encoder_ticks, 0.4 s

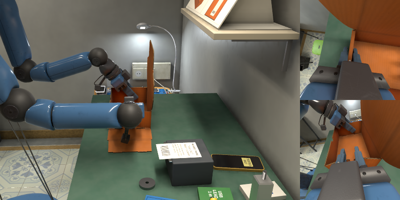R joints 4 22 70 71 -95 -91, 561 -43 72, 0 94 -33, 100 1 2, 30. L joints -12 4 106 -13 -73 10, 582 155 38, 63 9 -77, 0 -99 -11, 17. Torso joints 651. Base. Camera 562 -1062 542, 7 92 -40, 100 -7 1
2098,2294,2845,2852,966,1015,30,1908,2095,3251,1899,1218,2156,17,651,0,0,2048

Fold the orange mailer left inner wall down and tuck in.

2097,2300,2832,2849,966,1016,31,1904,2099,3211,1883,1239,2166,13,650,0,0,2048
